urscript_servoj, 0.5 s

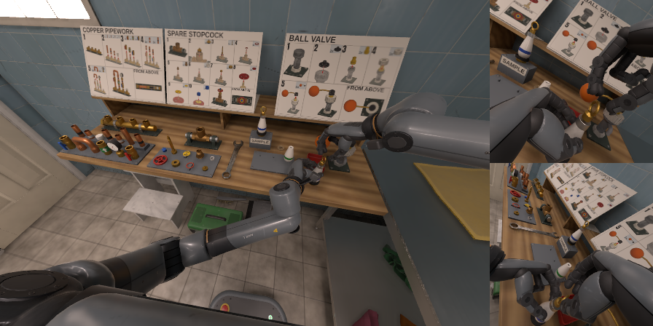R joints 103 95 -105 129 93 -35 15, 541 -200 157, 4 4 -100, 77 64 6, 17, tips 17 30 124, 25 64 125, 6 63 124, -13 40 66. L joints 25 8 -59 97 -30 -49 134, 543 -193 71, 36 -85 -38, -92 -39 0, 21, tips 17 -27 123, 25 -63 125, 6 -66 124, -14 -43 57. Torso joints 640. Camera 128 11 515, 68 9 -73, 13 -99 0
servoj([1.8052, 1.6645, -1.8246, 2.2470, 1.6290, -0.6031, 0.2535]) # right
rq_move(209) # right
set_thumb([0.017, 0.030, 0.124]) # right
set_index([0.025, 0.064, 0.125]) # right
set_middle([0.006, 0.063, 0.124]) # right
set_ring([-0.013, 0.040, 0.066]) # right
servoj([0.4318, 0.1359, -1.0303, 1.6847, -0.5229, -0.8596, 2.3395]) # left
rq_move(200) # left
set_thumb([0.017, -0.027, 0.123]) # left
set_index([0.025, -0.063, 0.125]) # left
set_middle([0.006, -0.066, 0.124]) # left
set_ring([-0.014, -0.043, 0.057]) # left
set_torso([0.640])

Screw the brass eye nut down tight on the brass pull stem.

servoj([1.4774, 1.4689, -1.3895, 1.8396, 2.3653, -1.0210, -0.9397]) # right
set_index([0.025, 0.063, 0.125]) # right
set_middle([0.006, 0.064, 0.124]) # right
servoj([0.4331, 0.1352, -1.0303, 1.6796, -0.5172, -0.8608, 2.3379]) # left
rq_move(238) # left
set_thumb([0.019, -0.054, 0.113]) # left
set_index([0.024, -0.047, 0.119]) # left
set_middle([0.006, -0.052, 0.118]) # left
set_ring([-0.013, -0.043, 0.057]) # left
set_torso([0.639])
